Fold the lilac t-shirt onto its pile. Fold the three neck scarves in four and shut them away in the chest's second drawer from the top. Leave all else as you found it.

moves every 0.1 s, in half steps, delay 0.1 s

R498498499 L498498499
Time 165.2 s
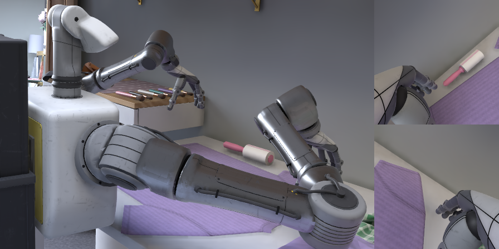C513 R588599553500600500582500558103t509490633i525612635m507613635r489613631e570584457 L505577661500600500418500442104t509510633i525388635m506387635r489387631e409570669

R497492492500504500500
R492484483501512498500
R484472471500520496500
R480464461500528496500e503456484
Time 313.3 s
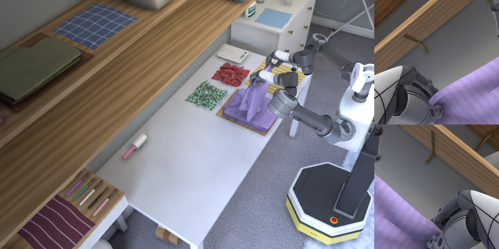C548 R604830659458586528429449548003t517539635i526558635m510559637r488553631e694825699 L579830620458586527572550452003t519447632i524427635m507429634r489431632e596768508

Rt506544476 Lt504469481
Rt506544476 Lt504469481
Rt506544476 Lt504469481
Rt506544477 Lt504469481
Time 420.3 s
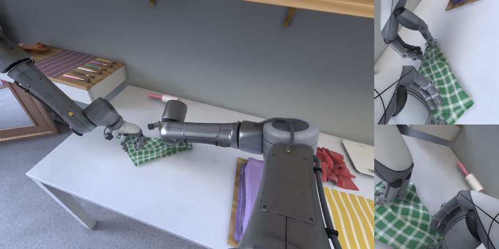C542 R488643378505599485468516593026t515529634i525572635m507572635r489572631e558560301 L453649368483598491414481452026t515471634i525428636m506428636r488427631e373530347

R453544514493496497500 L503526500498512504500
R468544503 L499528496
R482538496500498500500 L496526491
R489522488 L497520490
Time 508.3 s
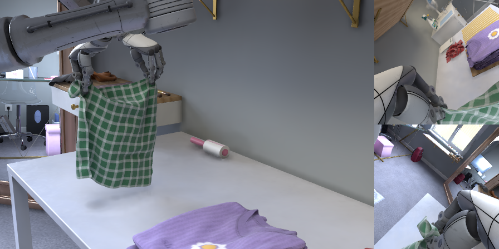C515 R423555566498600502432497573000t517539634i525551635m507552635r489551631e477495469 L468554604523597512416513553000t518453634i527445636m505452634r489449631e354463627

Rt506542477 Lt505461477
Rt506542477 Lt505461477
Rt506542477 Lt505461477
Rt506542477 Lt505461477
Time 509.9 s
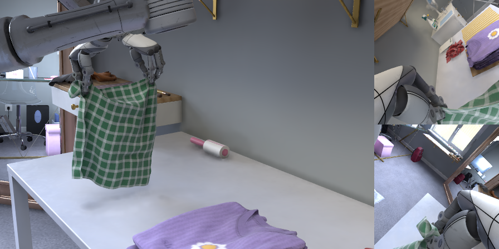C515 R424555566498600502432497573000t517539634i525551635m507552635r489551631e477495469 L467554604523597512416513553000t518453634i527445636m505452634r489449631e354463628

R501498492499500497500t506542477 L458500524500506506500t505461477
R501500490t506542477 L453500529500508506500t505461477
R504500489t506542478 L450502530500508506500t505461477
R504500489t506542478 L450504526499508508500t505461477
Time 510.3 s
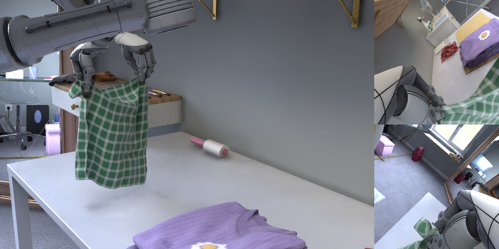C515 R425555564499600502432498573000t517539634i525551635m507552635r489551631e477495467 L458554610520597511419511558000t518453634i527445636m505452634r489449631e347463631

R504500489499500497500t506542477 L448502519499508508500t505461477
R504500489t506542477 L445500514499510508500t505461477
R504500489t506542478 L444500509499510508500t505461477
R504500489498502499500t506542478 L444502505497510510500t505462477e525538519
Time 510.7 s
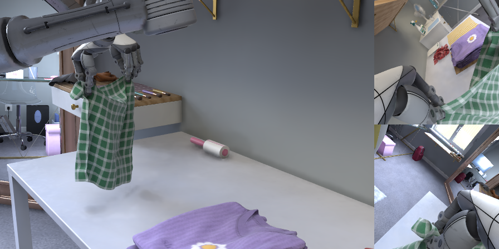C515 R427554561499600501432499573000t517539634i525551635m507552635r489551631e477495463 L447554614517598508423508563000t518452634i527445636m505452634r489449631e338463633

R504500489t506542478 L444504505499510510500t505462478e524544524
R505500491499500497500t506542477 L443502507499510510500t505462478e524542523
R506500489499502497500t506542477 L444502509499510510500t505463478e526542523
R506500489t506542478 L443502507498510512500t505463478e526542523
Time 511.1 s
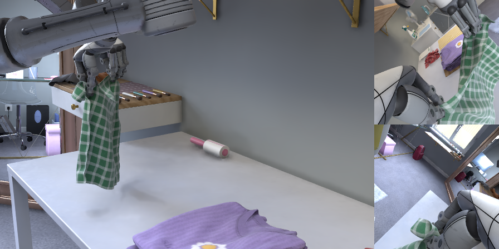C515 R429554559500600500432500573000t517539634i525551635m507552635r489551631e477496461 L435554615512599506428505569000t518450633i527443637m505451634r489449631e329464636

R506500489t506542478 L445500501497508510500t505464479e526540523
R506500489500504500500t506542478 L445502495497508510500t505465479e526540523
R508500490t506542477 L444504490499508508500t505465479e528540524
R507500492499504497500t506542477 L445504488499508508500t505465478e526540523
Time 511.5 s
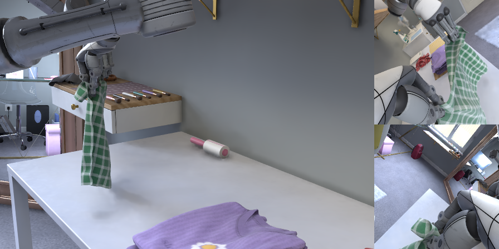C515 R431555557499600500434499575000t517539634i525551635m507552635r489551631e476496457 L424555614508600503433503574000t519450633i527443637m505451634r489449631e320468640

R506502494t506542477 L445504488498508508500t505465478e527540521
R507504498498504499500t506542477 L443502488498508508500t505465478e527538521
R508504501500506500500t506542477 L443502488499508508500t505465479e527536521
R508504501t506542478r500499500 L451504488499506508500t505465479e534534519
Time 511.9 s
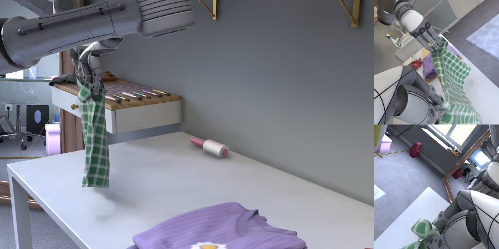C515 R433555557500600500436500576000t517539634i525551635m507552636r489552631e476496455 L412555611504600501437502578000t519450633i527442637m505451634r489449631e311473642

R506504500499504497500t506542478 L461504491499506508500t505465479e543528518
Rt506542478 L476502496t504465479
R501502496t506541478 L486500498t504466479
Rt506541478 Lt504467479
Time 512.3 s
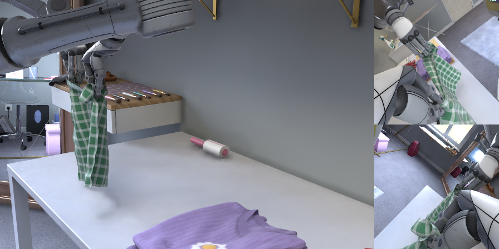C515 R434556557500600500437500578000t517540634i526551635m507555637r489553632e476496455 L406556609501600500440501580000t519448632i527440637m505451634r489449631e306476644

Rt506541478 Lt504467479
Rt506541478 Lt504467479
Rt506541478 Lt504467479
Rt506541478 Lt504467479
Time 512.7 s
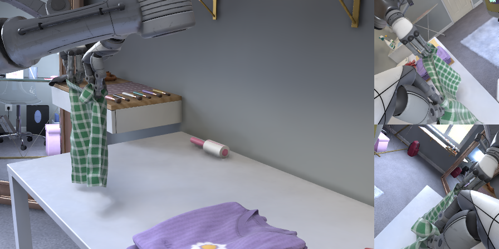C515 R434556557500600500437500577000t517541634i526551635m507555637r489553632e476496455 L406555609501600500440501580000t519448632i527440637m505451634r489449631e305477644

Rt506541478 Lt504467479
Rt506541478 Lt504467479
Rt506541478 Lt504467479
Rt506541478 Lt504467479
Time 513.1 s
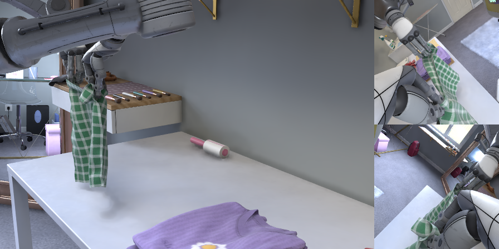C515 R434556557500600500437500577000t517541634i526551635m507555637r489553632e476496455 L406555609501600500440501580000t519448632i527440637m505451634r489449631e305477644

Rt506541478 Lt504467479
Rt506541478 Lt504467479
Rt506541478 Lt504467479
Rt506541478 Lt504467479
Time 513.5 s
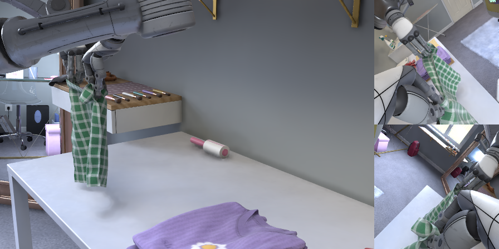C515 R434556557500600500437500577000t517541634i526551635m507555637r489553632e476496455 L406556609501600500440501580000t519448632i527440637m505451634r489449631e305477644

Rt506541478 Lt504467479
Rt506541478 Lt504467479
Rt506541478 Lt504467479
Rt506541478 Lt504467479
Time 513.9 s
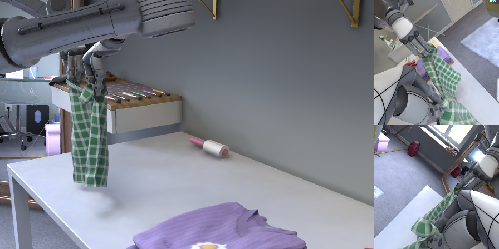C515 R434556557500600500437500577000t517541634i526551635m507555637r489553632e476496455 L406556609501600500440501580000t519448632i527440637m505451634r489449631e305477644

Rt506541478 Lt504467479
Rt506541478 Lt504467479
Rt506541478 Lt504467479
Rt506541478 Lt504467479
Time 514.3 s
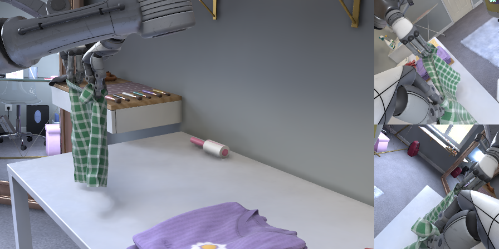C515 R434556557500600500437500577000t517541634i526551635m507555637r489553632e476496455 L406556609501600500440501580000t519448632i527440637m505451634r489449631e305477644

Rt506541478 Lt504467479
Rt506541478 Lt504467479
Rt506541478 Lt504467479
Rt506541478 Lt504467479
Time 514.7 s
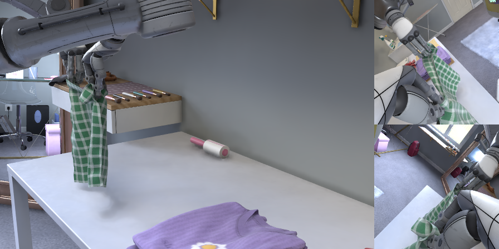C515 R434556557500600500437500577000t517541634i526551635m507555637r489553632e476496455 L406556609501600500440501580000t519448632i527440637m505451634r489449631e305477644

Rt506541478 Lt504467479
R492502493t506541478 L488502498t504467479
R481502488t506541478 L477502493t504467479e548520514
R468502481t506541478 L465502484t504467479e535524516
R463502479t506541478 L456502479t504467479
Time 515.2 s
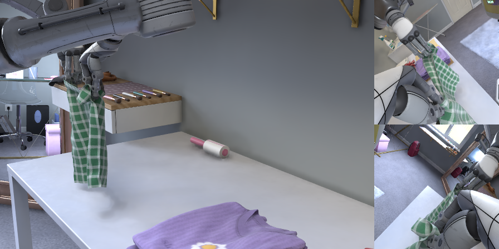C515 R431556555500600500437500578000t517541634i526552635m507555637r489553632e476496454 L402556607501600500440501580000t519448632i527440637m505451634r489449631e302479644

R475512486t506541478 L452500478t504467479
R493524496t506541478 L456504479t504467479
R509534505t506541478 L477518493t504467479e548524520
R522538511t506541478 L498534506t504467479
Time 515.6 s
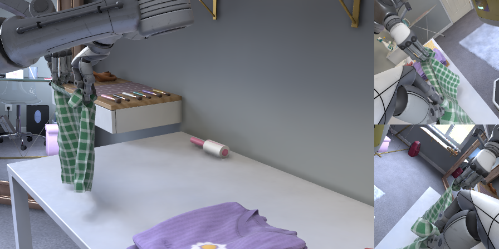C515 R428559554500600500437500577000t517541634i526552635m507555638r489553632e476496455 L395557603501600500440501580000t519448632i527440637m505451634r489449631e296480644

R527538515t506541478 L511542512t504467479
R527536515501502498500t506541478 L517542514t504467479
R527532513502502494500t506541478 L518538516503502499500t504467479
R529532514t506541478 L519534519503502497500t504467479
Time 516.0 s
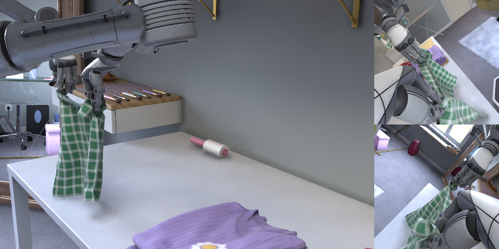C515 R434567558500600501437499578000t517541634i526552635m507556638r489553632e478501457 L399565606501600500440501580000t519448632i527439638m505451634r489449631e300484646

R529532516500502494500t506541478 L523532520503500497500t504467479
R529532516502502494500t506541478 L525532521505500497500t504467479
R530532516502502492500t506541478 L524532523505500497500t504467479
R530532516t506541478 L525532521505502497500t504467479
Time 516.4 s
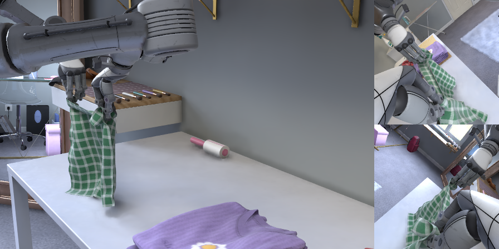C515 R440573562503600503437500577000t517541634i526552635m508556638r489553632e479505459 L405572610504600501440501580000t519448632i527439638m505451634r489449631e306486648

R530532516500502494500t506541478 L525532521505502497500t504467479
R530532516502502492500t506541478 L525534521503500497500t504467479
R529532516502502492500t506541478 L524534523503500497500t504467479
R529534516502502494500t506541478 L525532521505500497500t504467479
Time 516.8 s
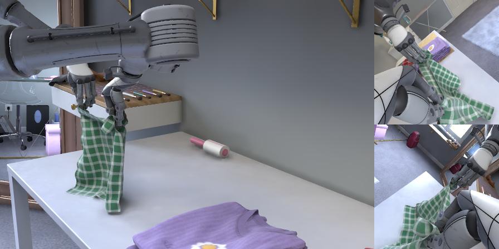C515 R447581567506600504437501577000t517541634i526552635m508556638r489553632e480511463 L412579615507600502440502580000t519448632i527439638m505451634r489449631e314491651

R529534514502502492500t506541478 L525534521506500496500t504467479
R529534514501502492500t506541478 L525536521506502496500t504467479
R527534513501502492500t506541478 L523536520506500496500t504467479
R527534513502502492500t506541478 L523536520506500496500t504467479
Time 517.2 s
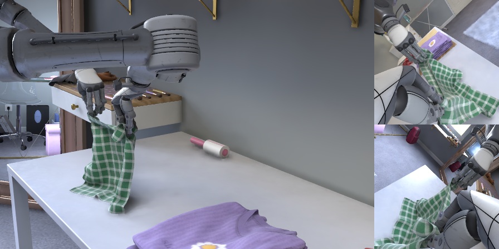C515 R453587571509599506437502577000t517541634i526552635m508556638r489553632e480514465 L418585619510599504440502580000t519448632i527439638m505451634r489449631e318495652

R529534514502502492500t506541478 L523536520506500496500t504467479
R529536516502502492500t506541478 L523536520506500496500t504467479
R529536516502502492500t506541478 L523536520506502496500t504467479
R529534514501502492500t506541478 L523536520506502496500t504467479
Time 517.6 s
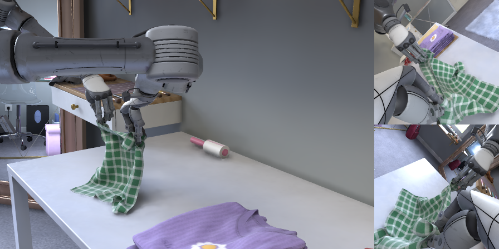C515 R459594575513599508437502577000t517541634i526552635m507556638r489553632e480519467 L424593623514599507440503580000t519448632i527439638m505451634r489449631e323500653

R527534513501502492500t506541478 L523536520506500496500t504467479
R527534513503502490500t506541478 L523536520506500496500t504467479
R529534514503502490500t506541478 L523536520506500496500t504467479
R529534516502502492500t506541478 L523536520506500496500t504467479
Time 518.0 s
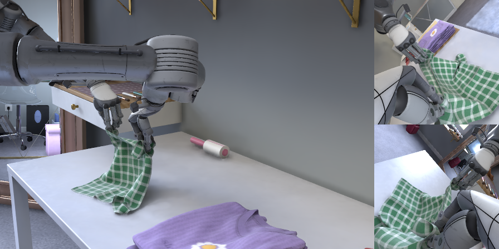C515 R465601580517598510437503578000t517542634i526552635m508556638r489553632e480524470 L431600628518598509440503580000t519448632i527439638m505451634r489449631e327507654

R529532516502502492500t506541478 L523538520506500496500t504467479
R527532513502502492500t506541478 L523538520506500496500t504467479
R525534512502502492500t506541478 L523536520506500496500t504467480
R525532514502502492500t506541478 L523536520506500496500t504468480
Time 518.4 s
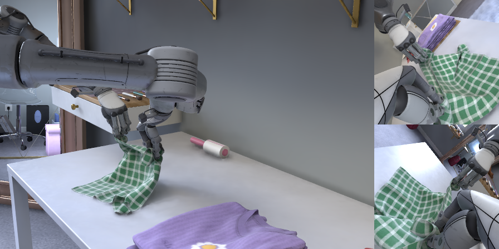C515 R471608584520597512437504578000t517542634i526552635m507556638r489553632e480529474 L437607632521597511440504580000t519447632i527439638m505452634r489449631e331514655

R525532514502500492500t506541478 L522538518506500496500t504468480
R524530516502500492500t506541478 L522536516504502495500t504468480
R520530515502500492500t506541478 L523534514504502495500t504468480
R518530514502500492500t506541478 L522536511504502495500t504468480
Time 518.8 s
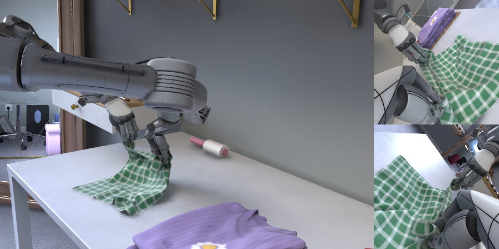C515 R477615588523596514437504577000t517542634i526552635m507556638r489553632e479535477 L443614636525596512441505581000t519447632i527439638m505452634r489449631e335522654

R516530516502500492500t506541478 L521536507504502495500t504468480
R513528517502498492500t506541478 L522534503503502497500t504468480
R509526518502498492500t506541478 L521534499503502497500t504468480
R505526516504498493500t506541478 L521536494502504494500t504468480
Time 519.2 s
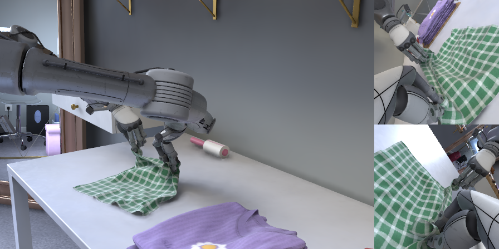C515 R483622593527595516437505577000t517542634i526552635m507556638r489553632e478541481 L450621641528595515441505581000t519447632i527439638m505453633r489449631e339531653

R500526519504496493500t506541477 L520536492t504468480
R498526520504494493500t506541477 L519534485501506496500t504468480
R494520523504494493500t506541478 L521532480500506494500t504468480
R490518524506494494500t506541477 L523530474500508494500t504468480
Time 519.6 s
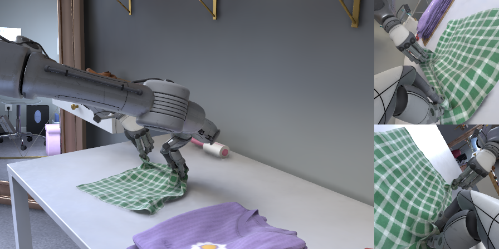C515 R490629597531593518437506577000t517542634i526553635m507556638r489553632e475548485 L456628645532593517442506581000t519447632i527439638m505453633r489449631e343539651

R483514528506492494500t506540477 L523530468500508494500t504468480
R477512531506490494500t506540477 L524526459498510493500t504468480
R469504530506490496500t506540477 L518522451496510494500t504468480
R458498526507488498500t505540478 L512516443495510496500t504468480
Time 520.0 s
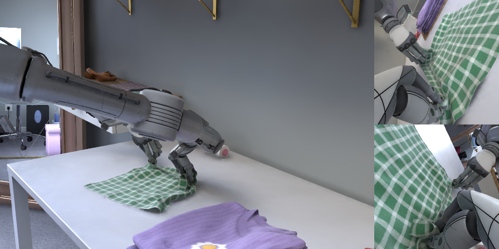C515 R496634602536591521437507578000t517542634i526553635m507556638r489553632e472554490 L463634650537591519442507581000t519447632i527439638m505453633r489449631e348548648

R448490519t505540478 L503508434494512498500t504468480
Rt505540478 Lt504468480
R436482515t505540478 L492502420t504468480
Rt505540478 Lt504468480
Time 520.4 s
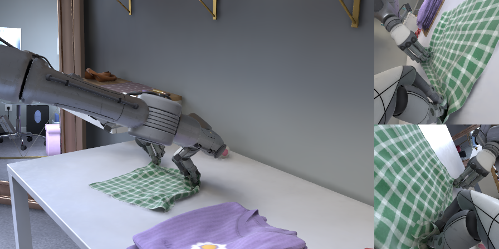C515 R499636603537590522438507578000t517542634i526553635m507556638r489553632e471557492 L465635652539590520441507581000t519447632i528439638m505453633r489449631e350551646

Rt505540478 Lt504468480
R432482514t505540478 Lt504469481i490532485
Rt503530485i495486493m498490493r500504500 L493502418t502479488i493525490m501501498r500495501
Rt500505496i499507501m499509499r500516501 Lt498504498i497503497m501487501r500485501
Rt497485500i499522501m499516499r500523499 Lt496524502i498490498m501472504r500480501
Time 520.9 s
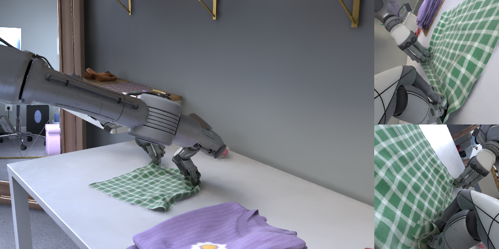C515 R499636603537590522438507578000t517543634i527554636m507558638r489556632e470557492 L465635653539590521441507581000t519446631i527437638m506452633r489446632e350551646

R432480516t496478501i499523501m500519498r500520500 Lt495529504i498486499m500475503r500482499
Ri498519499m500514498r500510499 Lt495531504i498486498m500477502r500491499
Rt499492501i499507499m500506499 Lt498511501i499495499m500493499r500495499
Ri499500499 Lt500501500m500499500
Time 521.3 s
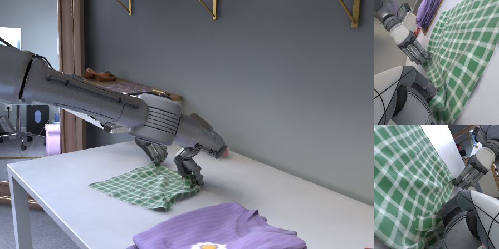C515 R500636603538590521439507579038t514524634i525579636m506578635r489578632e471557492 L465636653538590521441506581036t514476634i524423636m506424635r488426631e350551646

Lt501497500i501502500
hold
L495498412
R422478519 Lt500499500
L496498415
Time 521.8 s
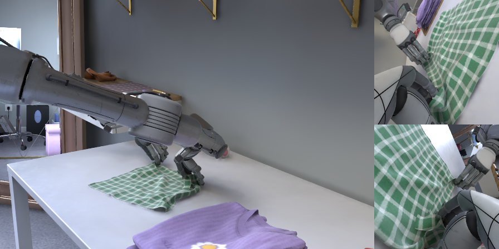C515 R500636603538590521439508579038t514523635i525577636m506578635r489578632e471556492 L465636653538590521441506581033t515474634i525425635m506425635r488424631e350551646

R422478519 L496498415489516501500
L495498412
R424478520
hold
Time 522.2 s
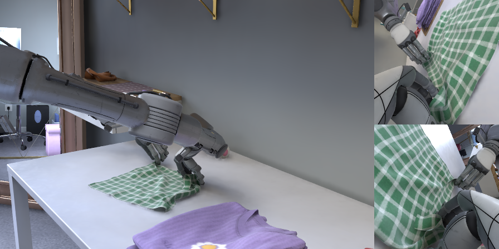C515 R500636603538590521439508579038t514523635i525577636m506578635r489578632e471556492 L465635654538590521441506581033t515474634i525425635m506425635r488424631e350551646

hold
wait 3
R420480520 L494498408
R418478520
R420478520
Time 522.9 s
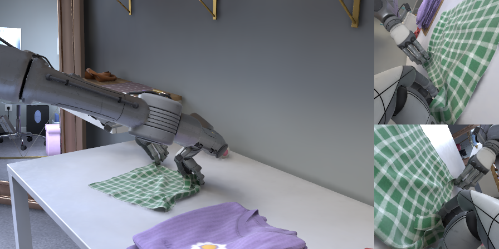C515 R500635603538590521439508579038t514523635i525577636m506578635r489578632e471556492 L465635653538590521441506581033t515474634i525425635m506425635r488424631e350551646

hold
hold
L495498412
R428472521 L496492417
R434464523 L496482423
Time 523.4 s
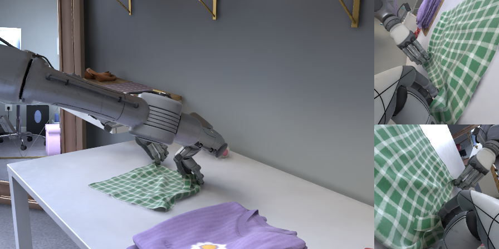C515 R500635603538590521438508578038t514523635i525577636m506578635r489578632e471556492 L465635653538590521441506581033t515474634i525425635m506425635r488424631e350551646

R439454525504482506500 L496474427
R442446523 L496468429
R438444509504488508500 L485462430484508503500
R430444494505496510500 L472462426481498506500
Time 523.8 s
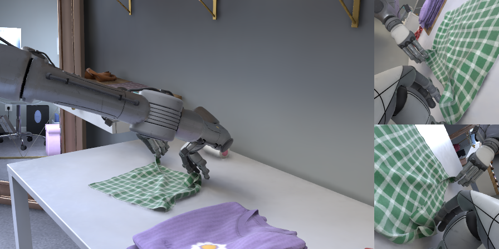C515 R505630603538590521439507579038t514524635i525577636m506578635r489578632e471554492 L466629658538590521441506580033t515474634i525425635m506425635r488424631e350547647

R427444487505500510500 L464464423480494508500
R427444485505500510500 L465464428480492508500
R432448482503500511500 L464466436480490508500
R439452480503500511500 L464466442480488508500
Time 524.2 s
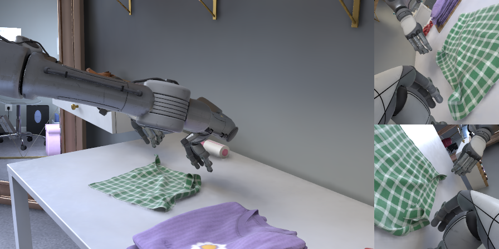C515 R507621597536591519447503585038t514523635i525577636m506578635r489578632e476547483 L460620659532593519430510571033t515474634i525425635m506425635r488424631e343538652

R445452480503502511500 L462466448482488509500
R450454478503504509500 L464466455483488507500
R454462481502502507500 L469472458485490506500
R456472488500498506500 L475482460487494506500
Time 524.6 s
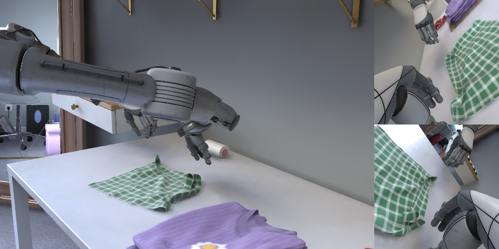C515 R506612590532593517456498590038t514524635i525577636m506578635r489578632e479539474 L453612658525596515419513557033t515474634i525425635m506425635r488424631e336528654

R458482499
L492504466
R460496506
hold
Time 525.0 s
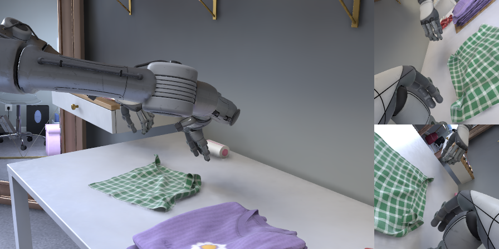C515 R505609588530594517459497591038t514523635i525577636m506578635r489578632e479537472 L450609657523597512416513553033t515474634i525425635m506425635r488424631e334524655

L493502468497504501500
hold
R463494505
R465496505
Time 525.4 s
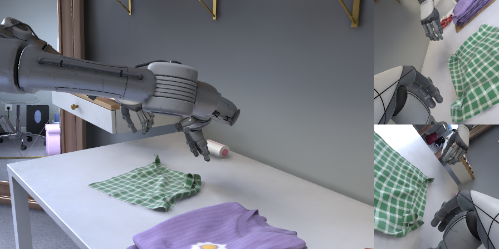C515 R505609588530594517459497591038t514523635i525577636m506578635r489578632e479537472 L450609657523597512416513552033t515474634i525425635m506425635r488424631e334524655

hold
hold
hold
R458492507502494501500
R453486514508494502500
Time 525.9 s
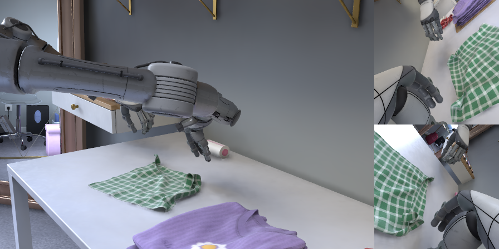C515 R506609587530594517459497591038t514523635i525577636m506578635r489578632e479537472 L451609657523597512416513552033t515474634i525425635m506425635r488424631e334524655

R448476525515494505500e486546550
R440466535525496508500e487544546
R435452546534502511500e488552544
R437442545539508515500e487560534
